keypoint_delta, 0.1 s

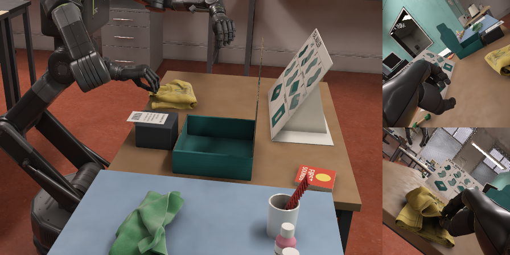R -118 644 1680, 62 78 5, 78 -62 6, 0, tips 14 41 123, 21 53 125, 4 53 124, -13 49 122, -28 51 109. L 131 537 1917, 9 87 -49, -16 50 85, 30, tips 15 -24 125, 21 -69 125, 4 -69 125, -12 -69 121, -27 -72 110. Base. Camera 1468, 1 43 90, 100 -3 0

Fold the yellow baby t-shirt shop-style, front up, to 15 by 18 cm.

R494513499507495501506494501t501506498i500495498m500500500r500500500l500501500 L500500500t500501500i500500500m500501500r500500500l499501500 B500500500
